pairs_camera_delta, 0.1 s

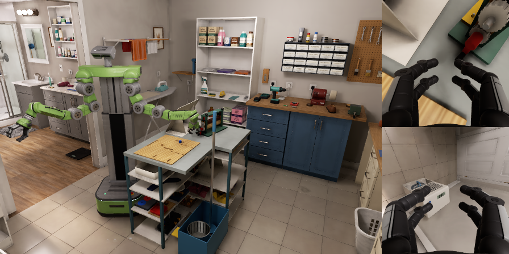R -1238 75 1767, -42 86 -29, -41 -47 -79, 53, tips 19 -34 146, 18 35 146, -18 35 146, -18 -34 146. L 31 40 2246, 4 55 84, 100 1 -5, 28, tips 18 23 146, 18 -21 146, -18 -21 145, -18 21 145. Base. Camera 896, 1 -94 -35

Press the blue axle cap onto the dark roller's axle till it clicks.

R: position x=+0 y=+0 z=+0 grip=+1 thumb thumb_x=+0 thumb_y=+0 thumb_z=+0 index index_x=+0 index_y=+0 index_z=+0 middle middle_x=+0 middle_y=+0 middle_z=+0 ring ring_x=+0 ring_y=+0 ring_z=+0 | L: position x=-15 y=+2 z=-12 rotation rx=-10.8 ry=-16.7 rz=-7.2 grip=+3 thumb thumb_x=+0 thumb_y=+1 thumb_z=+1 index index_x=+0 index_y=-3 index_z=+1 middle middle_x=+0 middle_y=-3 middle_z=+1 ring ring_x=+0 ring_y=+3 ring_z=+1 | base forward=+0 left=+0 turn_left=+0.0
